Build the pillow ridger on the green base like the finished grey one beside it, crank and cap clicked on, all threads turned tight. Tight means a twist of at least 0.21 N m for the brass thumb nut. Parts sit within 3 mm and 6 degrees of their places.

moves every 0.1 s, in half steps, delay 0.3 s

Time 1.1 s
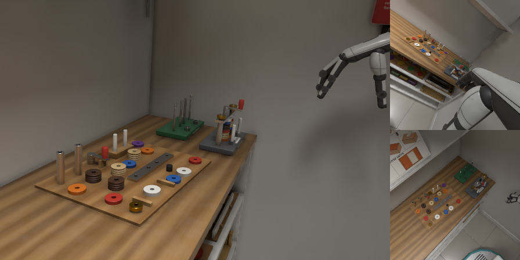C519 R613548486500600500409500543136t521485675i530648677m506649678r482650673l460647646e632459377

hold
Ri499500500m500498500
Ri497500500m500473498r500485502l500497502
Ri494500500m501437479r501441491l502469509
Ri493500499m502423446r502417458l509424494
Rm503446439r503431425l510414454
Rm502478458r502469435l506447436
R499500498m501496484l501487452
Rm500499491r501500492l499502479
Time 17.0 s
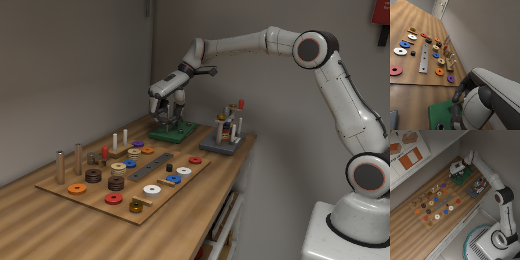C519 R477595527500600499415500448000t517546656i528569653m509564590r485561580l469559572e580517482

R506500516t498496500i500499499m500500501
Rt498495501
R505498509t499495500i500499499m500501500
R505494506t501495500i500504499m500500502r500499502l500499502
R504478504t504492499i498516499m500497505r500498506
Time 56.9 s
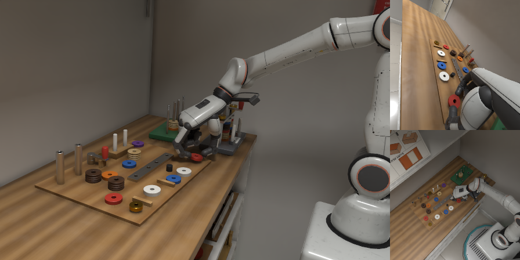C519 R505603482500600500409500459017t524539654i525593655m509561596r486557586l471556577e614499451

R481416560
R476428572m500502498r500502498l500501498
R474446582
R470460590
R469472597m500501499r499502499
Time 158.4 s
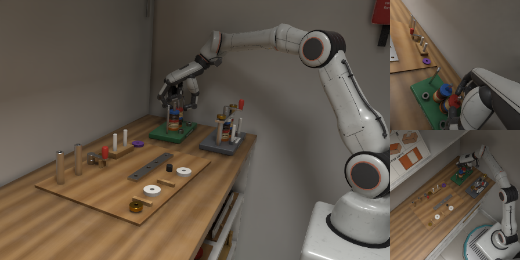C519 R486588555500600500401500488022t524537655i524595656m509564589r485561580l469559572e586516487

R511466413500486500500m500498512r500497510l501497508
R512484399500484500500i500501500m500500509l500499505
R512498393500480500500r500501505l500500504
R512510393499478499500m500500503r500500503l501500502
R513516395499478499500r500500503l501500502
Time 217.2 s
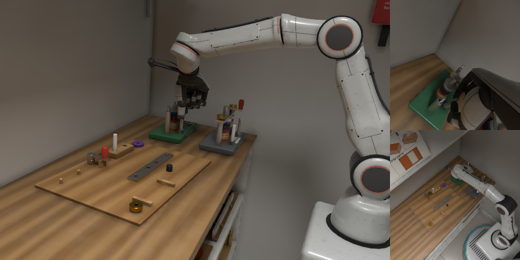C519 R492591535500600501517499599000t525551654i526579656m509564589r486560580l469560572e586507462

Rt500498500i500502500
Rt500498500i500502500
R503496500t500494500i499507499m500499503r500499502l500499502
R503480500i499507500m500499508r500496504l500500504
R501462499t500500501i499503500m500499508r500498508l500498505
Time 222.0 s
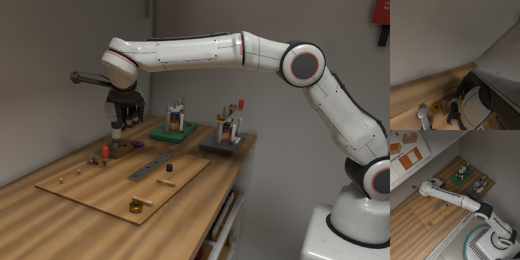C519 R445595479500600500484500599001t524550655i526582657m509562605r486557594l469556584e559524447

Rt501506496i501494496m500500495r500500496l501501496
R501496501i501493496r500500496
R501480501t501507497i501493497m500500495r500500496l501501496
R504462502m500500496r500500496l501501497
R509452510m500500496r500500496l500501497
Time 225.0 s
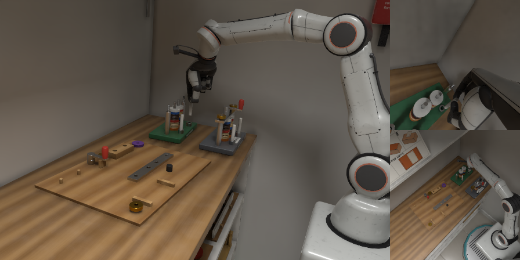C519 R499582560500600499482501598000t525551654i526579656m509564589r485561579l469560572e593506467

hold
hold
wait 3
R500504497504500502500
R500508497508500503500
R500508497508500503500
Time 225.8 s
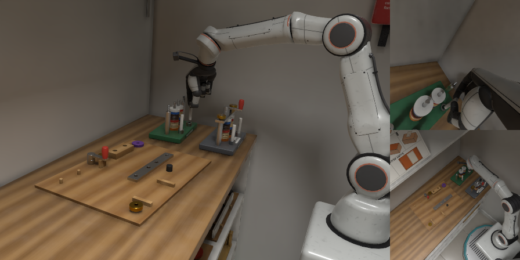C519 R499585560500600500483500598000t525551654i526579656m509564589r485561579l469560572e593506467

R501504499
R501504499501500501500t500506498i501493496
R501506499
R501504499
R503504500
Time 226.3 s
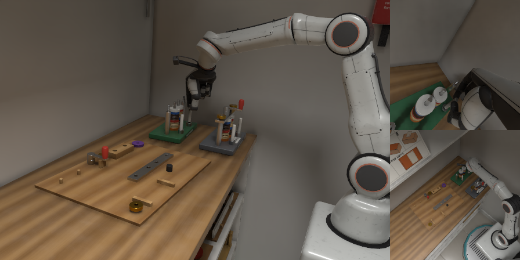C519 R499587560498600505483495598000t525551654i526579656m509564589r485561579l469560572e594505466

R503506500
R501506499
R501502499
hold
hold
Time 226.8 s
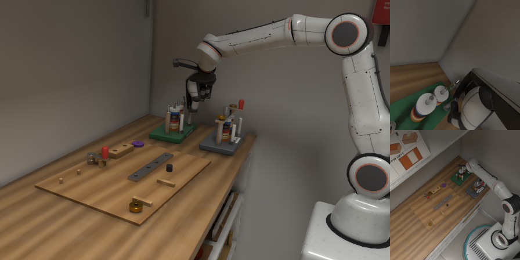C519 R499589560498600505483495598000t524551654i526579656m509564589r485561579l469560572e594505466

R503506500
R501512499t500505499i501495498
R501510499t500502499i500498499
Rt500499500i500501500
Rt500498500i500501500
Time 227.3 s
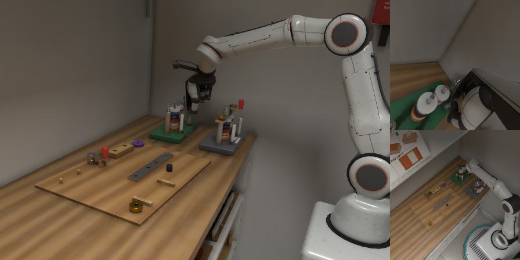C519 R499592560498600505483495598000t524551654i526579656m509564589r485561579l469560572e593505467

Rt500498500i500502500
R503502500t500498500i499502500
R501496499
R501478499t500493500i499508500m500499505r500499502l500499502
R502456496t500488501i499513500m500498510r500497509l501497507
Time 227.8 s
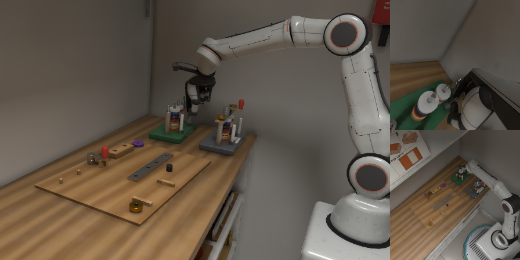C519 R499592560498600505483495598003t524549654i526582656m509564589r485561579l469560572e593506467

R499430487500502500500t500491501i499511500m500497511r500499507l501498505
R495414473497502500500i499506500m500500508r500499504l501498507
R489418446494504500500m500500506r501497505l500500504
R483438421493506498500r500498507l500500502
R477462405490508498500m500500503l501500502
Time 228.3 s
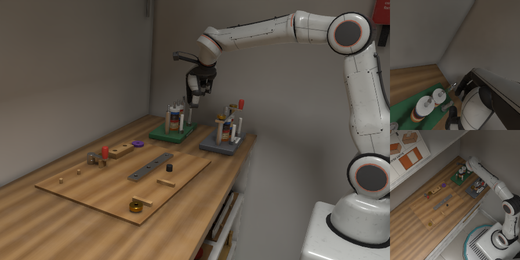C519 R499581558498600505484495599018t524538655i524595657m509561600r485559587l469557578e595505465

R475484396490508498500
R475502394490508498500
R475514394487508498500l500499502
R477524395486510499500
R478530399487510498500
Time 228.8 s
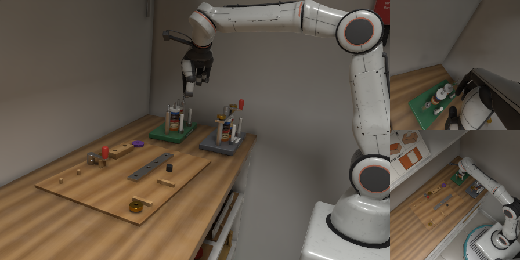C519 R492570531498600497491502600020t524538655i524596657m509562605r486557594l470557583e596503458

R478536399487508498500l501500501
R476540398486508499500
R479540401486508499500
R479544401487508498500
R478546402489510499500
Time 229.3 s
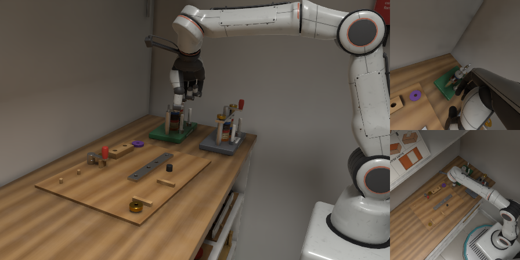C519 R486577505498599488499512599020t524538655i524596657m509562605r486557594l469556584e593503454

R477546405490508501500
R482548407490506501500
R483546411492506499500
R484540428493504498500
R489530451
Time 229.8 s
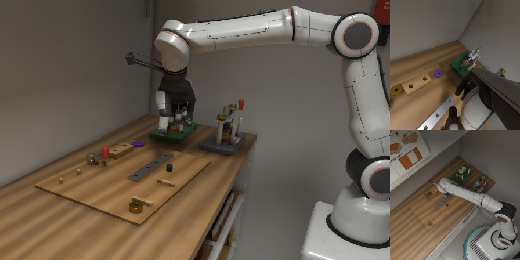C519 R479591475497598479508522597020t524538655i524596657m509562605r486557594l470556585e586506449

R497520473
R501510486
R500504497
R501500501499500501500
hold
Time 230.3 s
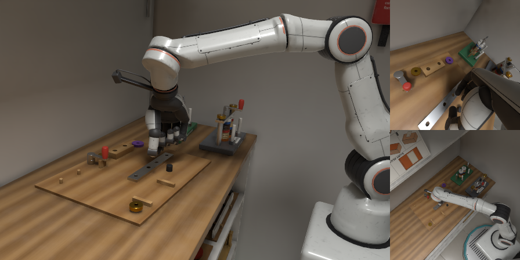C519 R477598463498597476510524597020t524538655i524596657m509562605r486557594l470556585e581508446

hold
hold
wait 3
R503512503
R504524504
R504526504
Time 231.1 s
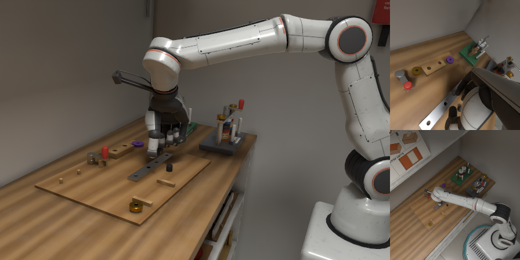C519 R476599463497597476510525596020t524538655i524596657m509562605r486557594l470556585e581508446

R503518503
R503510500
hold
R503500497
hold
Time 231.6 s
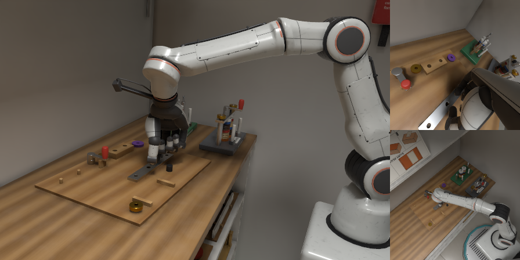C519 R476604463497597475510525596019t524538655i524594656m509562605r486557594l470556585e580508446

R502500496i500502501
R502500493
R502500493
R503500492
R502500487
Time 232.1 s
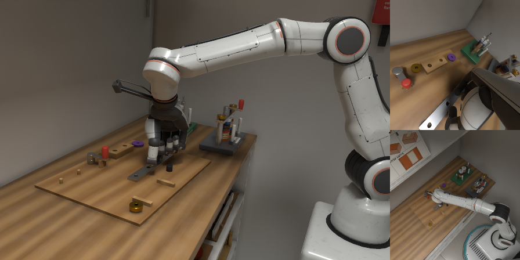C519 R476604463497597476510524596019t524538655i524595656m509562605r486557594l470556585e580508446

R501502483i499500501
R500502482
R501502480
R501502480
R500502482
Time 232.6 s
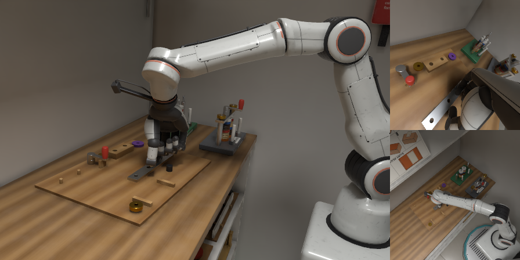C519 R476604460497597476510524597020t524538655i524596656m509562605r486557594l470556585e580509445

R500502484
R501502486
hold
hold
hold
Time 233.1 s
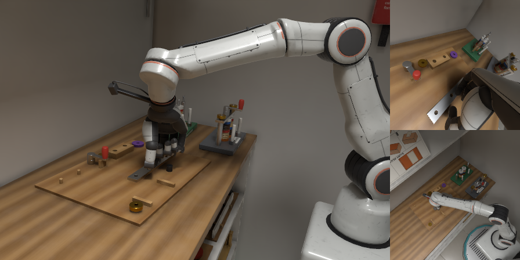C519 R476604456497597476510524597020t524538655i524596656m509562605r486557594l470556585e580509444

R501492499
R501484499499496501500i500500502
R503482500501488501500i500499500
R503486500504480502500
R501488501505472503500
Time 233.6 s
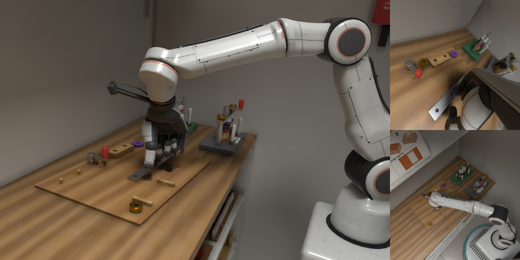C519 R475603455497597476510524597020t524538655i524596657m509562605r486557594l470556585e579509444

R501490501505468503500i500500499
R500488503507468505500
R500490503507466505500
R501492504507466505500
R500494506507468505500
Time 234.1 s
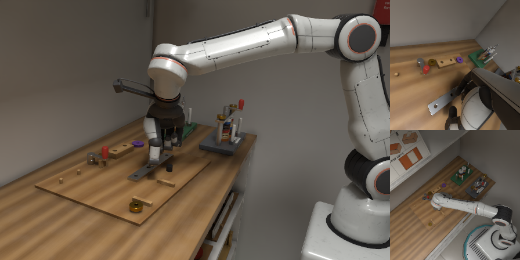C519 R475600455501598480486520597019t524538655i524595657m509562605r486557594l470556585e584507444

R500494506505468506500
R500496506505466506500
R501498507507466505500
R500498506507468505500
R501500504507468505500
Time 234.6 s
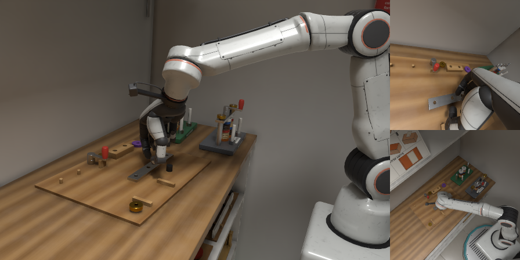C519 R475599456502599487455513588020t524538655i524596656m509562605r486557594l470556585e592504444

R501500504507468505500
R501502504507468505500
R500502506505468506500
R501504507504468504500
R502504506505470503500
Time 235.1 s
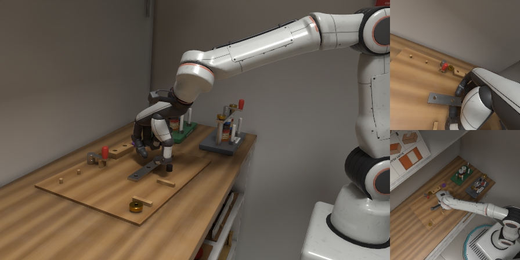C519 R474600458502600496427505568020t524538655i524596656m509562605r486557594l470556585e599501446

R501504504504476504500
R503504503503484503500
R501502501501490501500
R501502501
R501502501499498501500
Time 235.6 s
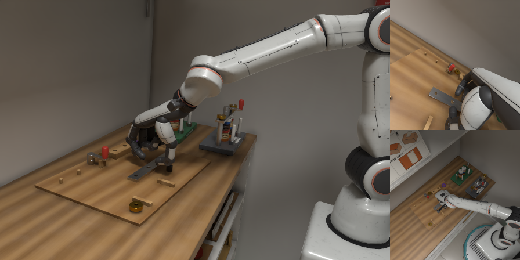C519 R474601459500600500412500547020t524538655i524596656m509562605r486557594l470556585e602500447

hold
hold
hold
hold
hold
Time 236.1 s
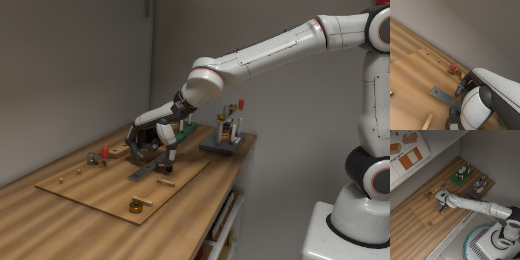C519 R473602459499600500411499545020t524538655i524596656m509562605r486557594l470556585e602500447

hold
R498504504501496501500
R497512508501492501500
R497520508500494500500
R497524505500496500500
R500520503
R501514501
R503508500
hold
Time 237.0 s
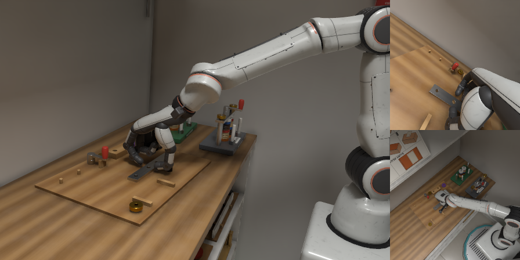C519 R472607461499600501409499541020t524538655i524596656m509562605r486557594l470556585e600501447

hold
Rt500505500i500496501
hold
Ri500496501
Rt500497500i501495501
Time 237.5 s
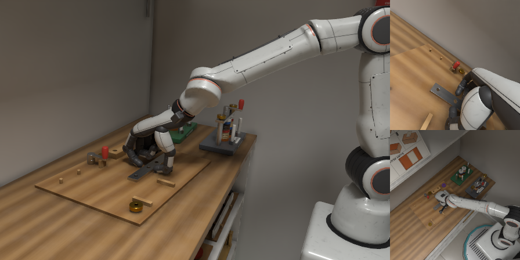C519 R472608461499600501409498541019t524538655i524595656m509562605r486557594l470556585e599501447

hold
Rt500498500i500499500
Rt500504499i500498499m500500499r500500499l500500499
Rt501510497i501493497m500499495r500500496l500500496
Rt501512496i501490496l501501496
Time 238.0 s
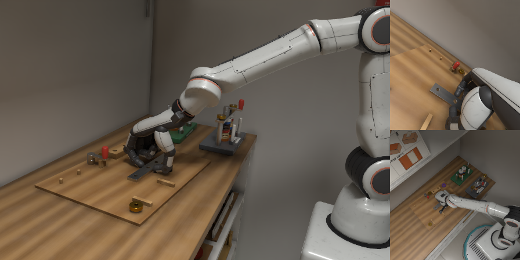C519 R472608461499600501409498541015t524539655i525589656m509562605r486557594l470556585e599501447

Rm500500495r500500496l501501496
R503500500m500500495r500500496l501501497
R501496499r500501496l501501497
R499494493m500500496r500501496l501501497
R497494487m500500496r500501496l500501497
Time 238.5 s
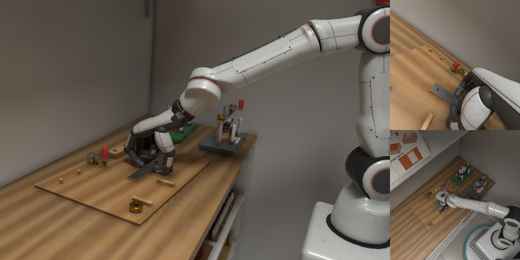C519 R472608461499600501409499541011t524543654i525588655m509561599r486557589l470557580e599501447

R495494483
R494496481i502491496m500500496r500501496l500501497
R494498484
R495498488m500501497r500501497l500501497
R498498494t500505498i500495498m500501500r500501500l500500499
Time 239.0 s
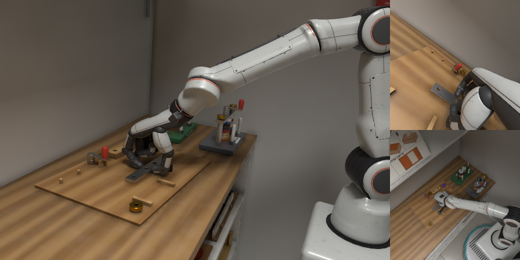C519 R471607458499600501409499541011t524543654i525588656m509561593r486558583l469559575e599501447

Rt500499500i499500500m500500502r500500502l500499502
Ri500501500
Rt500498500i500502500r500499501
Rt500498500i500502500
R503498500t500497500i500503500
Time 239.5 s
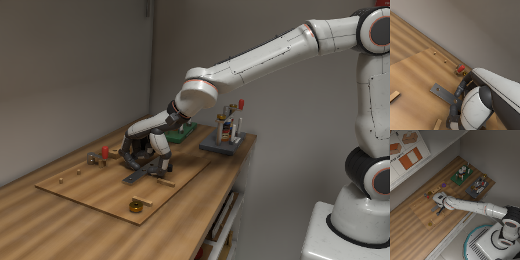C519 R470607455499600501409499541013t524542654i525589656m509562592r486558583l469558575e597502446

Rt500497500i499504500m500499502r500500502l501500501
Ri499504500m500499507r500498504l500500503
Rm500500509r500497504l501498507
Rm500501509r500500507
Rl501498504
Rm499501503r500501505l500500502
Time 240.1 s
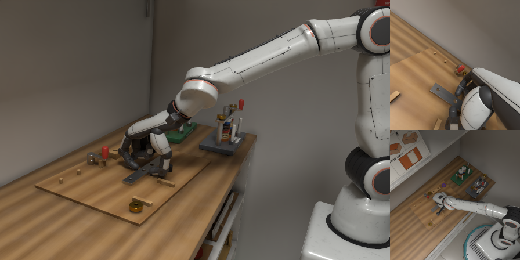C519 R470607455499600501409499541018t524538654i524594656m509561595r486557585l469558576e597502446

Rl500500502
R501496501m500500501r499500502l500500502
R504494504m500500501
R506494510l501499501
R509494516
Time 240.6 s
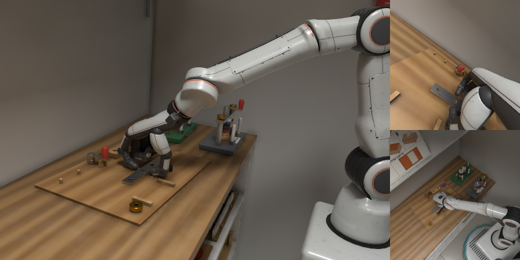C519 R470607455499600501409499541020t524538654i524595656m509562604r486556593l469556583e597502446

R510492520
R512492519
R510496518
R508498512
hold
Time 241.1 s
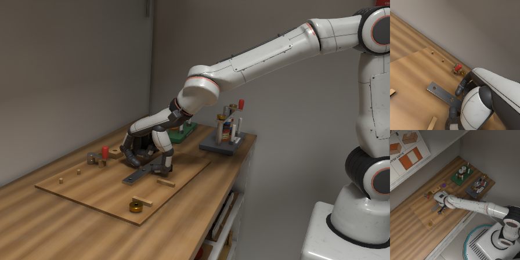C519 R471606458499600501409499541019t524538654i524595656m509562605r486556594l470555585e599501447

R501498501
hold
hold
hold
hold
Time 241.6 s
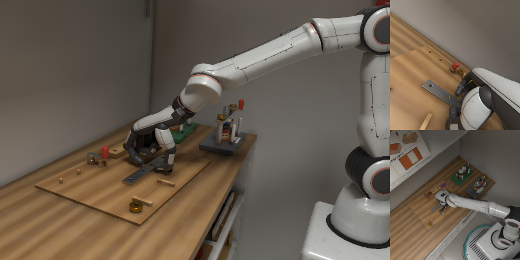C519 R472606461499600501409499541019t524538654i524595656m509562605r486556594l470555585e600501447

hold
R501504499
R500510500
R501512501
R503510500
R503506500
Ri500500501
R503504500499498499500
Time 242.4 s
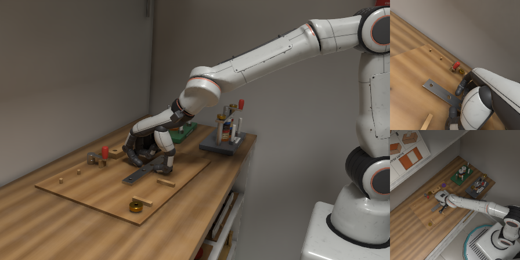C519 R472608461499600501409499541019t524538654i524595656m509562605r486556594l470555585e599501447

Rt500500501
Ri500501502
Rt500503500i500499501
Rt500505500i500496501
hold
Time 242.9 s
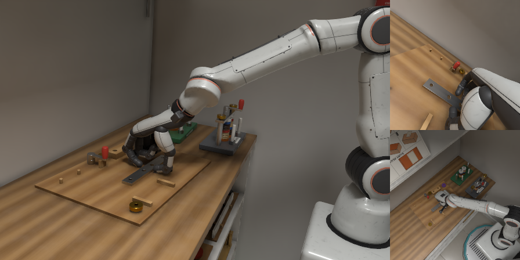C519 R472608461499600501408499540019t524538654i524595655m509562605r486556594l470555585e599501447

Rt500498500i500496501
Ri500496501
Ri500495500
Rt500499500
Rt500504499i500498499
